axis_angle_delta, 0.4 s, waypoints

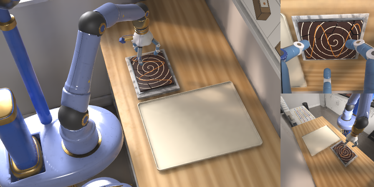R 425 342 993, 1 0 -100, 56 83 0, 82, tips 0 -48 147, 43 25 147, -43 25 147. Base. Camera 118 -1040 2428, 12 63 -77, 96 -28 -8

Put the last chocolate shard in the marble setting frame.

position: 0.0 -1.0 0.1; rotation: -0.87 0.48 -0.14 0.3; gripper: 8.4; thumb: 0.0 -0.2 0.0; index: 0.1 0.0 0.0; middle: -0.1 0.0 0.0
base: 0.0 0.0 0.0
